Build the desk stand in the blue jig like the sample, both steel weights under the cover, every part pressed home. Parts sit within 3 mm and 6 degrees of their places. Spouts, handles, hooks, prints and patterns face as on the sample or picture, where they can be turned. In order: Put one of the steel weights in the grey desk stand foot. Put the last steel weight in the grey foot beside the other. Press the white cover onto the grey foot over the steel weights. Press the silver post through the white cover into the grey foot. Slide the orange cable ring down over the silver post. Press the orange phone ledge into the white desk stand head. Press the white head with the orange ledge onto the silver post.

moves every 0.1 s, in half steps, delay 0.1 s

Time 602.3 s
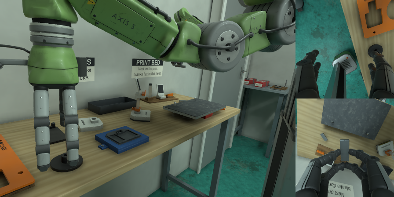C514 R548519536499600501459500409015t518485646i518516645m482505642r482495642e589485476 L468541330499600500456500590126t518574647i518426647m482426647r482574647e538499357

hold
hold
R489502494500494500500
R470504486500488500500
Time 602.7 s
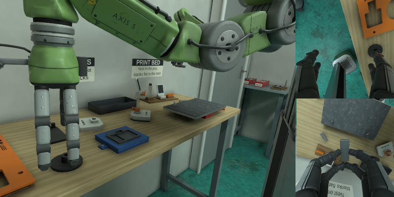C514 R547520536500600500461500408015t518485646i518516645m482505642r482495642e588485476 L468541330499600500456500590126t518574647i518426647m482426647r482574647e538499357

R446508480500480500500
R429514472500472500500
R414518468500464502500
R406518466500460502500
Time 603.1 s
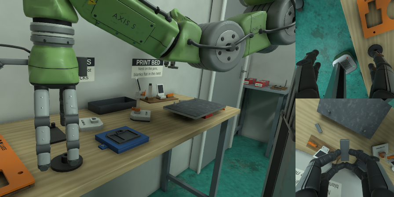C514 R532523530500600500480500402015t518485646i518516645m482505642r482495642e582487477 L468541330499600500456500590126t518574647i518426647m482426647r482574647e538499357

R404518464500460502500
R401518462500460502500
R401520462500460502500
R401518462500460502500
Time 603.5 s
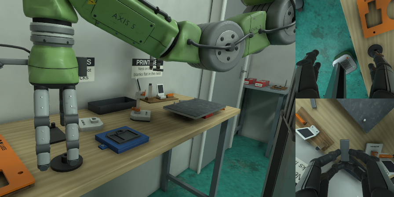C514 R513527524500600499506499400015t518485646i518516645m482505642r482495642e573488478 L468541330499600500456500590126t518574647i518426647m482426647r482574647e538499357

R401518462500460502500
R401518462500458502500e439486499
R405520460500458502500
R408520455501456504500
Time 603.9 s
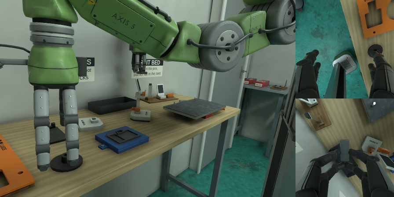C514 R489532515501600499539499408015t518485646i518516645m482505642r482495642e555486479 L468541330499600500456500590126t518574647i518426647m482426647r482574647e538499357

R413522446501454504500
R416522438503450504500
R425524428502448502500
R435526421500446502500
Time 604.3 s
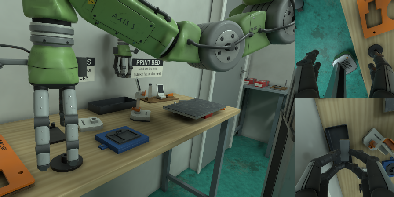C514 R473537504500600500566500425015t518485646i518516645m482505642r482495642e546483476 L468541330499600500456500590126t518574647i518426647m482426647r482574647e538499357

R448528413498444502500
R462528407500444502500
R479526400500444502500
R493526398500446502500
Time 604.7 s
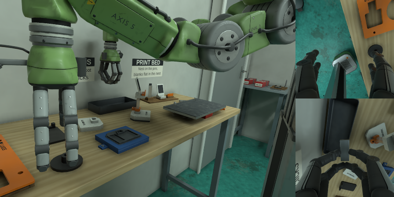C514 R461544482501600500593499462015t518485646i518516645m482505642r482495642e537482466 L468541330499600500456500590126t518574647i518426647m482426647r482574647e538499357

R507524398498448502500
R519524398498452502500
R527522399500454502500
R533520400500456500500
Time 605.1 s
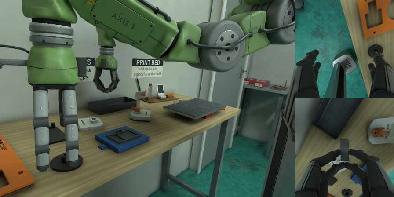C514 R464550459499600500600501499015t518485646i518516645m482505642r482495642e542488455 L468541330499600500456500590126t518574647i518426647m482426647r482574647e538499357

R538520401500458500500
R542520403500460500500
R544520402498462500500
R542518403498462500500
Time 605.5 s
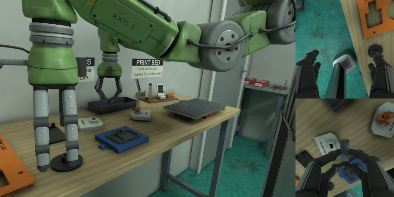C514 R472554438499600500596501529015t518485646i518516645m482505642r482495642e550494446 L468541330499600500456500590126t518574647i518426647m482426647r482574647e538499357

R542518403500460500500
R542520405500460498500
R542522405500460498500
R541524407500462500500
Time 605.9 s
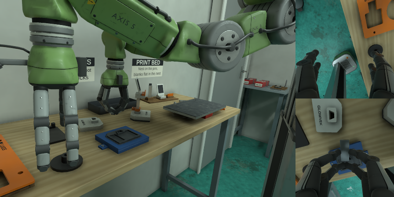C514 R479558419500600500585500553015t518485646i518516645m482505642r482495642e554496440 L468541330499600500456500590126t518574647i518426647m482426647r482574647e538499357

R538528415498466500500
R532530430498472500500
R520532457498482500500
R511530478498490500500
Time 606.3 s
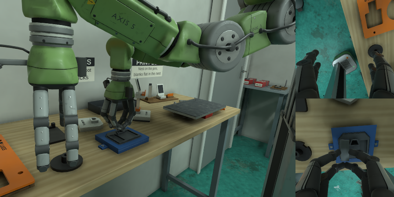C514 R486566401500600500569500572015t518485646i518516645m482505642r482495642e558499432 L468541330499600500456500590126t518574647i518426647m482426647r482574647e538499357

R505518495
hold
R502496502
hold
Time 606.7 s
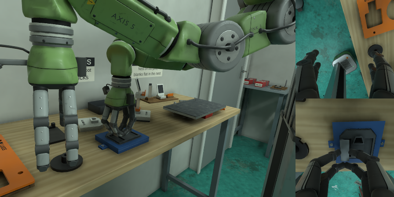C514 R487568401500600500568500573015t518485646i518516645m482505642r482495642e558500432 L468541330499600500456500590126t518574647i518426647m482426647r482574647e538499357

hold
hold
R503498504
hold
R505498503
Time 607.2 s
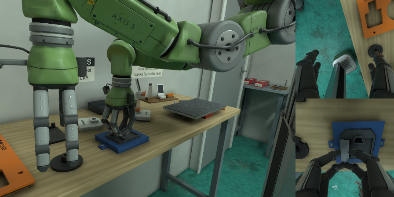C514 R487568401500600500568500573015t518485646i518516645m482505642r482495642e558500432 L468541330499600500456500590126t518574647i518426647m482426647r482574647e538499357

hold
hold
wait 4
R507506503502500502500
R511514504505500503500
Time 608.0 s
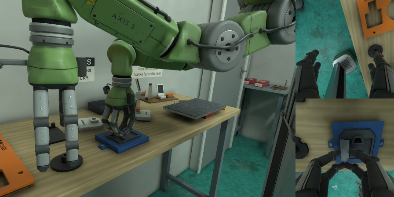C514 R487568401500600500568500573015t518485646i518516645m482505642r482495642e558500432 L468541330499600500456500590126t518574647i518426647m482426647r482574647e538499357

R510516502
R506512501
R502508502500500502500
R502506502
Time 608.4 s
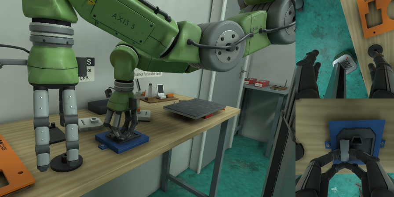C514 R488572402499600502568500573015t518485646i518516645m482505642r482495642e560502432 L468541330499600500456500590126t518574647i518426647m482426647r482574647e538499357

hold
hold
hold
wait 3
R502500500t500514494i500479491m500487493r500513493
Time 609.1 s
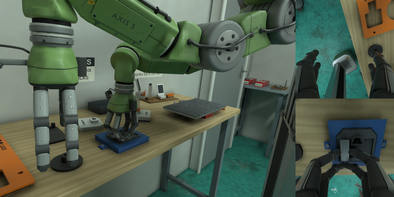C514 R488573402498600502568500573015t518485646i518516645m482505642r482495642e560502432 L468541330499600500456500590126t518574647i518426647m482426647r482574647e538499357

Rt500501500i500499500m500499500r500501500
Rt500499500i500501500m500501500r500499500
Rt500499500i500501500m500501500r500499500
Rt500499499i500502500m500501499r500499499
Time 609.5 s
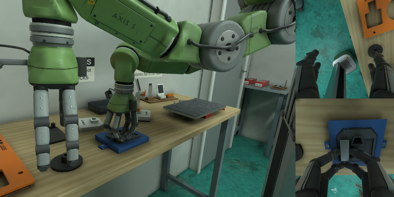C514 R488573401498600502568500573020t518482646i518518646m482507642r482493643e560502432 L468541330499600500456500590126t518574647i518426647m482426647r482574647e538499357

Rt500498499i500502500m500502499r500498499
Rt500492500i500509501m500512502r500488502
Rt500492501i500510501m500514504r500486504
Rt500495501i500511501m500514504r500486504
Ri500510501r500491502
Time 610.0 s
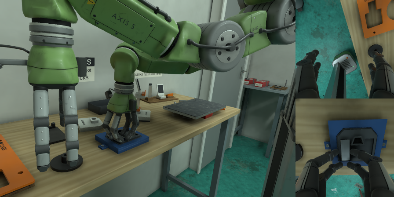C514 R488573401498600502568500573032t518475646i518524646m482518645r482482645e560502432 L468541330499600500456500590126t518574647i518426647m482426647r482574647e538499357

R502490502i500508501m500505501r500495501
R503472504m500503501e500488502
R502446502i500499501
R504424501i500495500r500499500
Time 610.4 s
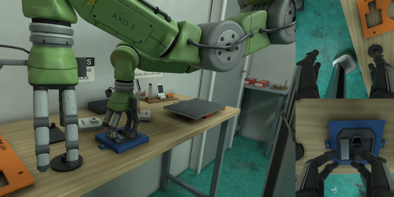C514 R488569402498600502568500573041t518475647i518532647m482524646r482476646e560500432 L468541330499600500456500590126t518574647i518426647m482426647r482574647e538498357

R505412503500502500500i500494500
R503404506
R505404509500504500500
R506404513500504498500
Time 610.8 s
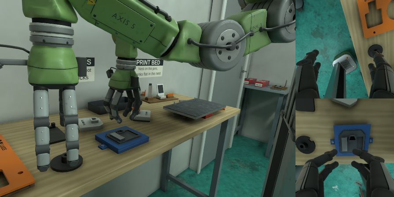C514 R488550402497600501569501572036t518475647i518526647m482525647r482475646e561494433 L468541330499600500456500590126t518574647i518426647m482426647r482574647e538498357

R507402517500506498500
R510402523502508498500
R514406536502514498500
R516412554500520500500
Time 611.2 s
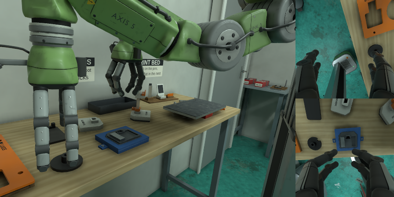C514 R490530407498600502573501568035t518475647i518526647m482525647r482475646e561485435 L468541330499600500456500590126t518574647i518426647m482426647r482574647e538498357

R523438573500526500500
R528470593500534498500
R532498604502538498500
R532514608502540498500
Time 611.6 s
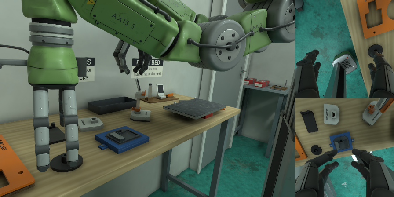C514 R494519423498600501586501551035t518475647i518526647m482525647r482475646e568482443 L468541330499600500456500590126t518574647i518426647m482426647r482574647e538498357

R532522608502542498500
R532524608500542498500e532530536
R534524606500540498500
R536526606502540498500
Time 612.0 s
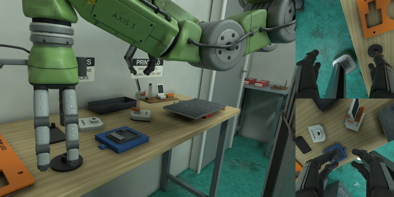C514 R501524446499600501597501523035t518475647i518526647m482525647r482475646e575488451 L468541330499600500456500590126t518574647i518426647m482426647r482574647e538499357

R538524606502540500500
R540526605502540500500
R542524605500540500500
R542524603500540500500
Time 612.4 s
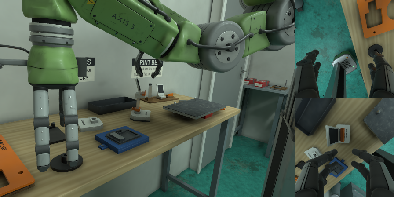C514 R509529468499600501600501494035t518475647i518526647m482525647r482475646e582493456 L468541330499600500456500590126t518574647i518426647m482426647r482574647e538499357

R544524603502540498500
R547524600502540498500
R549524600502540500500
R551524599502540500500
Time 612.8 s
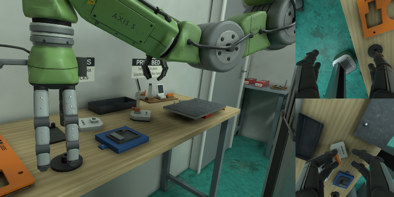C514 R518534490500600500593500464035t518475647i518526647m482525647r482475646e586497461 L468541330499600500456500590126t518574647i518426647m482426647r482574647e538499357

R551524597500540500500e511508521
R553524597500540500500
R555524597502540500500
R557524595502540500500
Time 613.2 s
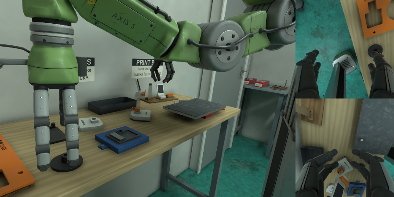C514 R529540511500600500579500438035t518475647i518526647m482525647r482475646e587499466 L468541330499600500456500590126t518574647i518426647m482426647r482574647e538499357

R558522592502540500500
R560522592502540500500
R560524592502540500500
R562524590502540500500
